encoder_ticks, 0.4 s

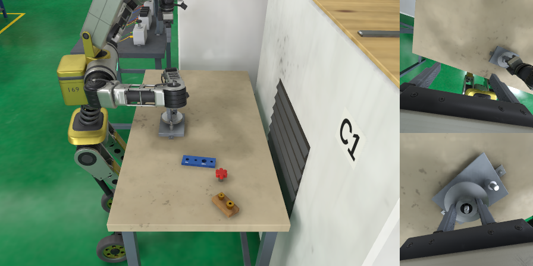R joints 95 22 -103 114 -89 78 -54, 343 -32 918, 0 0 -100, -57 -82 0, 44. L joints 141 51 -105 103 -53 107 -126, 355 231 1206, 0 0 -100, 0 -100 0, 110. Torso joints 409. Base. Camera 244 -1372 1820, 14 78 -60, 99 -16 2
3134,2296,881,3347,1030,2939,1436,44,3655,2626,852,3222,1446,3268,613,110,409,0,0,2048

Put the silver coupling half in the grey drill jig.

3110,2291,862,3341,999,2922,1439,34,3655,2627,852,3223,1446,3267,613,110,409,0,0,2048
